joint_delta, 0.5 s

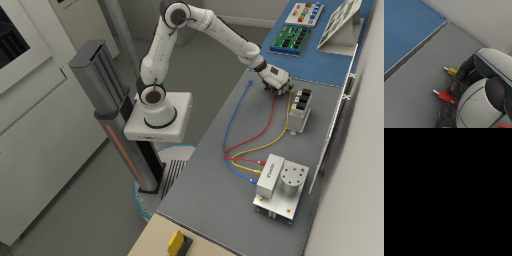R joints -28 25 115 -76 24 101, 625 248 -3, 3 12 -99, 97 -24 0, 11, tips 24 44 154, 25 90 156, 9 61 105, -14 57 94, -30 55 84. Torso joints 495. Base. Camera 544 -840 977, -25 62 -74, 97 19 -16

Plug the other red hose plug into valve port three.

R500498499508501490495t500505500i501495500m500501500r500500499l501500500 B500500500
